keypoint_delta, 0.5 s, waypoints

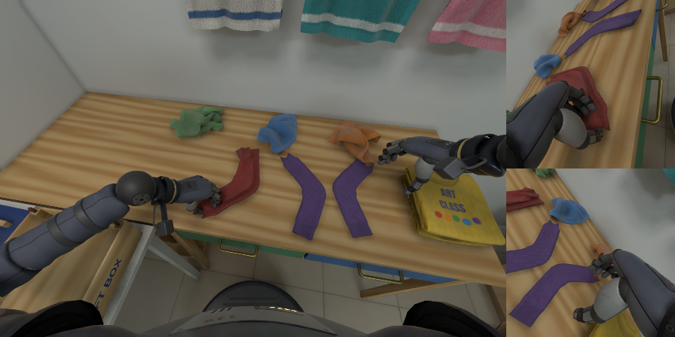R 335 405 273, 0 100 0, -26 0 97, 72, tips 15 3 125, 21 90 125, 4 90 125, -12 91 122, -27 93 108. L -135 561 263, 5 100 2, -85 5 -52, 31, tips 15 -23 125, 21 -69 125, 4 -69 125, -13 -68 122, -27 -72 109. Base. Head 0 54. Camera 1357, 0 81 58, 100 0 0

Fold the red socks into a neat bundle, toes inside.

R500500500501500496499500505t500500500i500500500m500500500r500500500l500500500 L506503504513499508486501492t500491499i500507500m500508500r500512499l499510500
